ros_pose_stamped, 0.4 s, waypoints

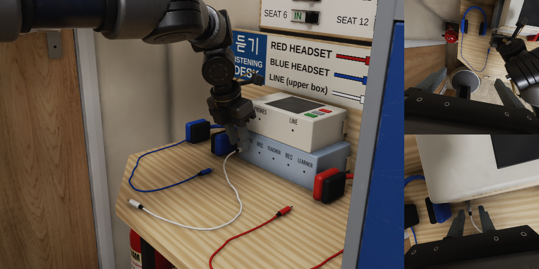R 719 -91 785, 33 3 -94, 10 -100 0, 32. L 583 29 1084, 0 0 -100, 0 -100 0, 110. Camera 122 -839 1166, 51 78 -36, 84 -55 0
right_pose: {position: {x: 0.7188, y: -0.0908, z: 0.7854}, orientation: {x: -0.984, y: -0.047, z: -0.170, w: 0.009}}
right_gripper: {position: 0.0316}
left_pose: {position: {x: 0.5828, y: 0.0290, z: 1.0839}, orientation: {x: 1.000, y: 0.000, z: 0.000, w: 0.000}}
left_gripper: {position: 0.1100}

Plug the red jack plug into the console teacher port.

right_pose: {position: {x: 0.6691, y: -0.2424, z: 0.7977}, orientation: {x: -0.981, y: -0.070, z: -0.181, w: 0.014}}
left_pose: {position: {x: 0.5824, y: 0.0282, z: 1.0840}, orientation: {x: 1.000, y: 0.000, z: 0.000, w: 0.000}}
